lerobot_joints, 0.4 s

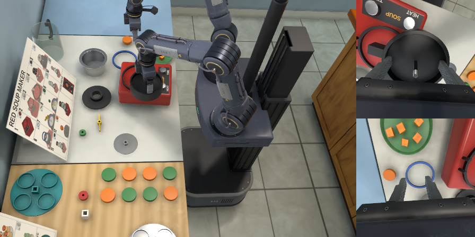R joints 19 22 25 96 -31 68 13, 461 -260 1012, 0 0 -100, -8 100 0, 41. L joints -36 28 -5 97 -16 67 51, 411 34 1037, 0 1 -100, -21 98 1, 103. Torso joints 520. Base. Camera 442 945 2168, -11 -54 -83, -99 6 9
{"right_j1.pos": 18.6, "right_j2.pos": 22.2, "right_j3.pos": 24.6, "right_j4.pos": 96.1, "right_j5.pos": -31.5, "right_j6.pos": 68.3, "right_j7.pos": 12.8, "right_grip.pos": 37, "left_j1.pos": -36.5, "left_j2.pos": 28.0, "left_j3.pos": -5.2, "left_j4.pos": 96.7, "left_j5.pos": -16.1, "left_j6.pos": 67.4, "left_j7.pos": 51.3, "left_grip.pos": 94, "t1.pos": 519.9, "forward.pos": 0.0, "left.pos": 0.0, "turn_left.pos": 0.0}

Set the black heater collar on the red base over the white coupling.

{"right_j1.pos": 18.6, "right_j2.pos": 22.1, "right_j3.pos": 24.6, "right_j4.pos": 96.2, "right_j5.pos": -31.4, "right_j6.pos": 68.2, "right_j7.pos": 12.7, "right_grip.pos": 37, "left_j1.pos": -40.4, "left_j2.pos": 39.3, "left_j3.pos": -3.2, "left_j4.pos": 82.4, "left_j5.pos": -14.5, "left_j6.pos": 71.4, "left_j7.pos": 54.8, "left_grip.pos": 98, "t1.pos": 520.1, "forward.pos": 0.0, "left.pos": -0.1, "turn_left.pos": 0.0}
